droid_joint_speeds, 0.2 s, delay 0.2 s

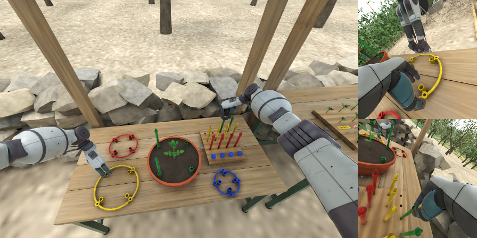R joints 71 24 -53 31 94 -68 -81, 863 -279 195, -1 0 -100, 33 94 0, 0, tips 21 44 154, 25 70 156, 9 54 92. L joints 65 59 -94 68 121 -71 -131, 501 484 66, 0 0 -100, 57 82 0, 61, tips 22 -18 153, 34 -98 154, 9 -99 154. Torso joints 548. Head 3 46. Camera 136 4 909, 70 4 -72, 5 -100 0

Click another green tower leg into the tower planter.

[-0.01, 0.06, 0.00, 0.14, -0.02, -0.02, 0.10, 1.00, 0.000, 0.014, -0.010, 0.000, -0.013, -0.006, 0.000, -0.005, -0.005, 0.00, 0.00, 0.00, 0.01, 0.00, 0.00, 0.00, 0.49, 0.000, 0.000, 0.000, 0.000, 0.000, 0.000, 0.000, 0.000, 0.000, 0.000, 0.00, 0.00]
